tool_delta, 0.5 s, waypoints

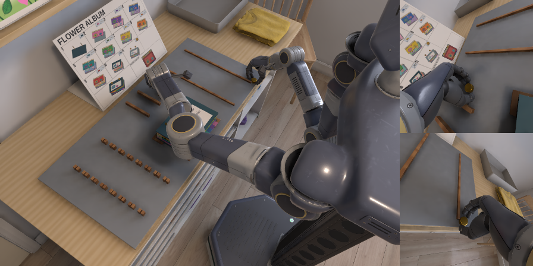R 298 911 903, 0 100 0, -57 0 82, 28, tips 15 26 124, 24 70 126, 7 67 125, -10 40 66, -22 39 60. L -90 911 805, 0 100 0, 21 0 -98, 31, tips 15 -23 125, 24 -70 126, 6 -67 125, -10 -40 66, -22 -39 60. Base. Camera 941, 6 83 56, 100 -7 0

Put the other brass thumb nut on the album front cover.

R500500501501500500493t500502500i499494500m499496500r500500500l500500500 L500501503499500500473t500493500i500510499m500507500r500500500l501500499 B500500500
